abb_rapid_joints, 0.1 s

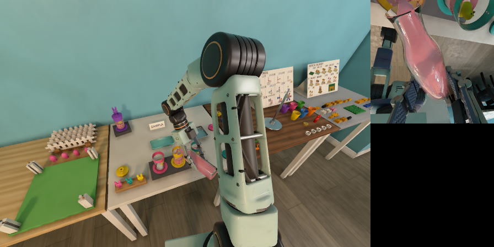R joints 4 36 20 106 -25 74 -8, 377 2 164, -44 -34 -83, 62 -78 0, 58. Torso joints 376. Base. Camera 3 122 740, 74 -12 -66, -16 -99 0
MoveAbsJ [4.3,36.3,20.4,106.3,-25.1,74.0,-7.9], vmax, fine, tool0;
g_MoveTo 57.7;
Set_torso [375.9];
Set_base [0.0,0.0,0.0];

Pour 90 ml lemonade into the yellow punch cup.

MoveAbsJ [4.4,36.0,20.5,106.6,-25.1,73.7,-7.9], vmax, fine, tool0;
g_MoveTo 44.8;
Set_base [0.0,0.2,0.0];
